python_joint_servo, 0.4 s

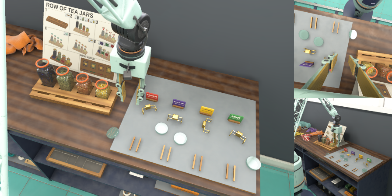R joints 16 20 125 2 35 -21, 582 -153 944, 0 2 -100, -5 100 2, 51. Torso joints 22. Base. Camera 50 -351 1656, 60 15 -78, 29 -96 4
arm.servo_j([0.283, 0.357, 2.180, 0.038, 0.607, -0.368])
arm.gripper.move(0.051)
torso.move(0.022)
base.move(0.000, 0.000, 0.000)

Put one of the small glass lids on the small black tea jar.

arm.servo_j([0.447, 0.397, 2.188, 0.000, 0.558, -0.501])
arm.gripper.move(0.079)
